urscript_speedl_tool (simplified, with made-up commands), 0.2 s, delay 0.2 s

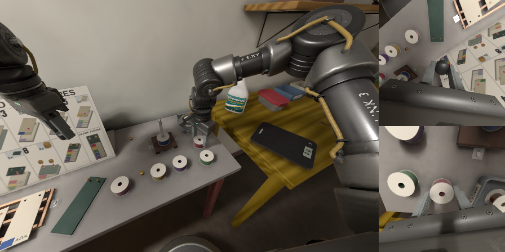R 46 414 382, 0 100 0, -67 0 74, 54. L -349 245 251, 0 100 0, -94 0 34, 30. Base. Camera 446, 0 66 75, 100 0 0

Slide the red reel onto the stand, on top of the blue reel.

right: speedl(in_tool([0.004, 0.004, -0.105, 0.00, 0.00, 0.00]), a=5)
right: rq_move(144)
left: speedl(in_tool([0.000, 0.000, 0.000, 0.00, 0.00, 0.00]), a=5)
left: rq_move(203)
set_base([0.000, 0.000, 0.00])
